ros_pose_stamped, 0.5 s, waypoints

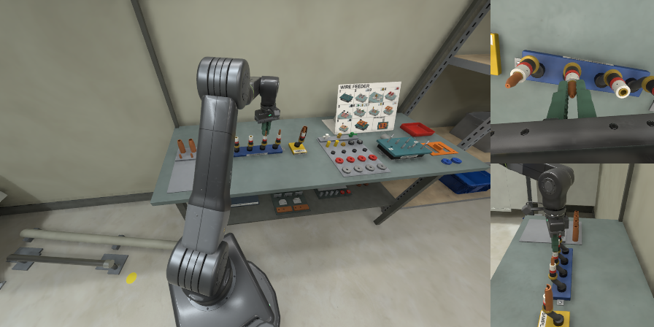R 465 -477 145, -1 0 -100, 13 99 0, 11. Base. Camera -98 -43 620, 62 -35 -70, -49 -87 0
pose: {position: {x: 0.4652, y: -0.4775, z: 0.1452}, orientation: {x: -0.064, y: -0.998, z: 0.001, w: 0.002}}
gripper: {position: 0.0106}
base: {forward: 0.0000, left: 0.0000, turn_left: 0.000}

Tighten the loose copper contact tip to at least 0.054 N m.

pose: {position: {x: 0.4659, y: -0.4766, z: 0.1452}, orientation: {x: -0.259, y: -0.966, z: 0.001, w: 0.002}}
gripper: {position: 0.0000}
base: {forward: 0.0001, left: 0.0001, turn_left: 0.000}
